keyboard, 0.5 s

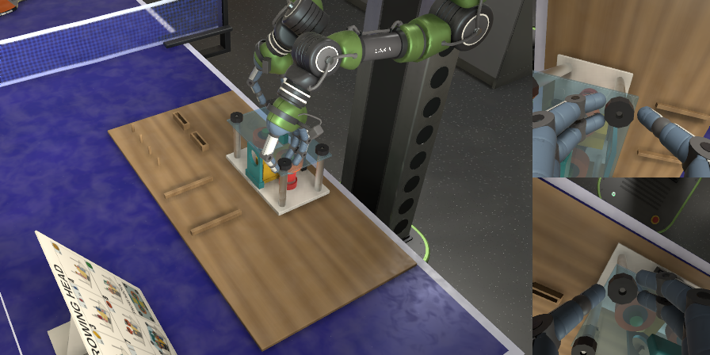R 30 754 1128, 0 100 0, 92 0 -40, 30, tips 0 -24 145, 12 23 146, -12 23 147. L 54 754 906, 0 100 0, -74 0 -67, 31, tips 0 25 145, 12 -23 146, -12 -23 147. Base. Camera 901, 1 66 75, 100 -2 0

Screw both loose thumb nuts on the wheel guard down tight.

R> s1 q30 z4 thumb 0 -3 0 index 0 1 0 L> d1 f1 q31 z4 thumb 0 1 0 index 0 -1 0 middle 0 -1 0
